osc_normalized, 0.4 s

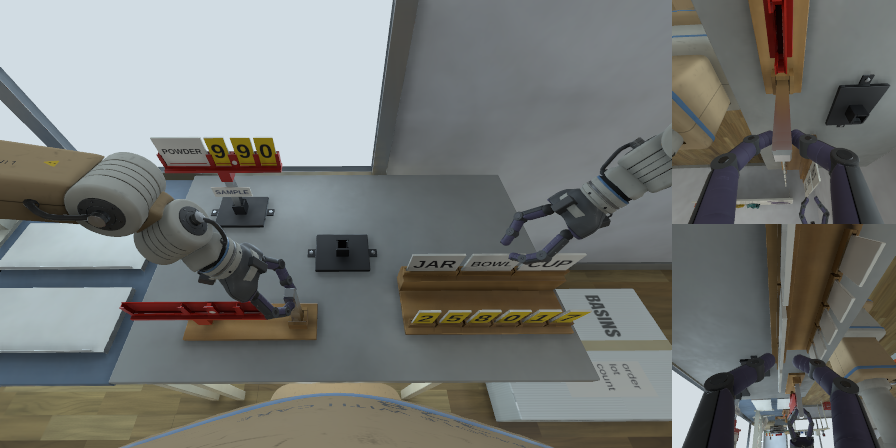R 389 -351 172, -7 50 -86, -100 -2 7, 19, tips 0 -18 146, 0 18 146. L 297 85 153, 0 -50 -87, 100 0 0, 13, tips 0 13 145, 0 -16 146. Base. Head 0 53. Camera 92 -1 648, 60 0 -80, 0 -100 0

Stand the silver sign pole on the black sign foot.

[0.000, 0.000, 0.000, 0.000, 0.000, 0.000, 0.69, 0.000, 0.000, 0.000, 0.000, 0.000, 0.000, 0.002, 0.003, 0.238, 0.000, 0.000, 0.000, 1.00, 0.000, 0.000, 0.000, 0.000, 0.000, 0.000, 0.000, 0.000, 0.000, 0.000, 0.000]
